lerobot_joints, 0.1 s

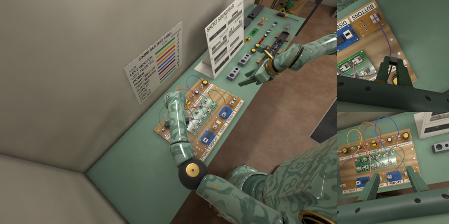R joints 106 48 -84 122 103 -100 96, 507 -164 303, 51 10 -86, 18 -98 -1, 60. L joints 91 19 -88 56 129 -124 48, 577 199 139, -21 14 -97, 54 84 0, 17. Torso joints 308. Base. Camera 357 392 869, 40 -28 -87, -66 -75 -6
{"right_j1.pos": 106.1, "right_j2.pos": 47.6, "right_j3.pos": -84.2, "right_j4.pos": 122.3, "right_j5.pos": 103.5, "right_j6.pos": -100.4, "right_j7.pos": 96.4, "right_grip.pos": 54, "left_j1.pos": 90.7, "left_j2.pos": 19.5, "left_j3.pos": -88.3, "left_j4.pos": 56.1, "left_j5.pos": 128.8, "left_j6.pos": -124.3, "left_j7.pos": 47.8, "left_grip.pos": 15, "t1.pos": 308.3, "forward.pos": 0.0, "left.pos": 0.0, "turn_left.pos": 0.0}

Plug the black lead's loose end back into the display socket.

{"right_j1.pos": 106.1, "right_j2.pos": 47.6, "right_j3.pos": -84.2, "right_j4.pos": 122.3, "right_j5.pos": 103.5, "right_j6.pos": -100.5, "right_j7.pos": 96.4, "right_grip.pos": 54, "left_j1.pos": 90.0, "left_j2.pos": 27.1, "left_j3.pos": -87.6, "left_j4.pos": 73.4, "left_j5.pos": 121.0, "left_j6.pos": -115.2, "left_j7.pos": 56.3, "left_grip.pos": 0, "t1.pos": 308.3, "forward.pos": 0.0, "left.pos": 0.0, "turn_left.pos": 0.0}
